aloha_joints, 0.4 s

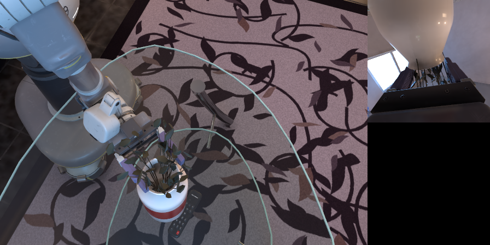R joints 35 82 8 108 -5 -97 -9, 522 -258 733, 88 -47 -4, 47 88 0, 79. Torso joints 70. Camera 626 -415 1327, -16 41 -90, 92 38 1
[0.603, 1.438, 0.131, 1.888, -0.091, -1.689, -0.153, 0.84, 0.070]

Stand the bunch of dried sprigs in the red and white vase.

[0.611, 1.433, 0.135, 1.921, -0.097, -1.715, -0.160, 1.00, 0.068]
